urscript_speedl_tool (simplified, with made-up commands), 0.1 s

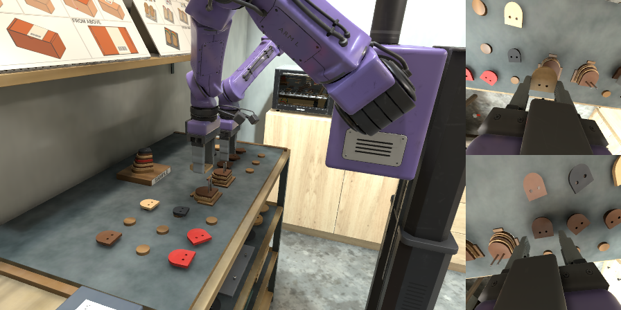R 0 378 1007, 0 100 0, 32 0 95, 61. L -62 323 771, 0 100 0, 34 0 94, 50. Base. Camera 443, 2 36 93, 100 -4 0

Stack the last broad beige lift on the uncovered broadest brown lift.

right: speedl(in_tool([0.000, 0.000, 0.000, 0.00, 0.00, 0.00]), a=5)
right: rq_move(90)
left: speedl(in_tool([0.000, 0.021, 0.010, -0.02, -0.02, -0.03]), a=5)
left: rq_move(129)
set_base([0.000, 0.000, 0.00])
